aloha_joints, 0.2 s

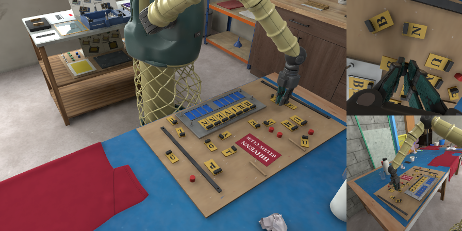R joints 128 8 27 97 -44 -44 -26, 777 -75 78, 2 -5 -100, 95 -31 4, 11. Torso joints 604. Base. Camera 1056 -1213 845, -50 58 -64, 76 65 0
[2.228, 0.146, 0.468, 1.685, -0.769, -0.770, -0.459, 0.10, 0.604, 0.000, 0.000, 0.000]

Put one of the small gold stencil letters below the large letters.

[2.308, 0.132, 0.431, 1.855, -0.799, -0.695, -0.384, 0.00, 0.604, 0.000, 0.000, 0.000]
